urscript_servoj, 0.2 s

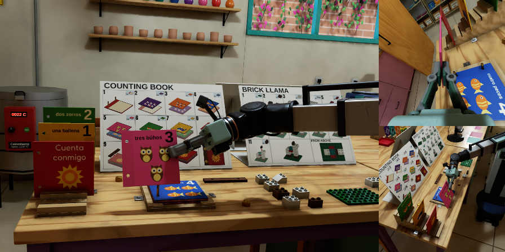R joints 45 82 86 83 71 -53 123, 703 -407 990, 93 14 -34, -3 -89 -45, 2. Torso joints 666. Camera 870 413 1202, -23 -96 -17, -97 23 5
servoj([0.7832, 1.4283, 0.086, 0.083, 1.2473, -0.9264, 2.1493])
rq_move(250)
set_torso([0.666])

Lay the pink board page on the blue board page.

servoj([0.8212, 1.4119, 0.090, 0.088, 1.2890, -1.0079, 2.2929])
rq_move(255)
